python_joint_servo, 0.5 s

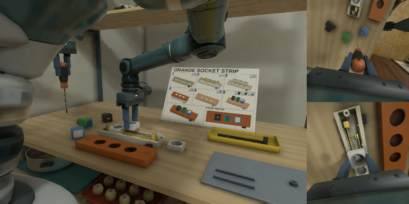R joints 75 7 -98 70 80 -76 -13, 489 7 62, -1 0 -100, -98 21 1, 45. L joints 102 55 -101 98 97 -87 123, 478 281 245, 0 -2 -100, -99 15 0, 33. Torso joints 451. Base. Camera -140 -244 281, 95 25 -20, 25 -97 1
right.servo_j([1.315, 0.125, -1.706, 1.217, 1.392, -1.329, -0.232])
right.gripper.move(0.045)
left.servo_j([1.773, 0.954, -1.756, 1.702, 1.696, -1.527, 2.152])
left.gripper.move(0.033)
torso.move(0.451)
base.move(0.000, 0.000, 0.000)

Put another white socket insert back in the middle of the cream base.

right.servo_j([1.270, 0.159, -1.663, 1.189, 1.439, -1.280, -0.316])
right.gripper.move(0.035)
left.gripper.move(0.000)
